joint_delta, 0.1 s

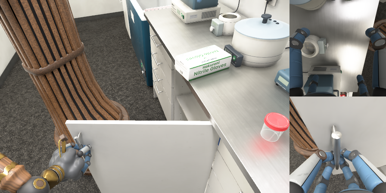R joints 72 59 -118 65 126 -80 8, 479 -355 732, -29 80 -53, 79 -11 -60, 0, tips 0 -8 178, 9 0 179, -1 8 179, -10 -1 180. L joints -26 90 83 101 -91 -97 15, 653 467 1151, 0 0 -100, 0 -100 0, 195, tips 0 110 179, 110 0 179, 0 -110 179, -110 0 179. Torso joints 406. Camera 994 -586 1422, -46 60 -65, 83 55 -8

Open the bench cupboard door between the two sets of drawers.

R437502529386516435441500t500531476i457499462m501457461r545501461 L500501500500499499499500
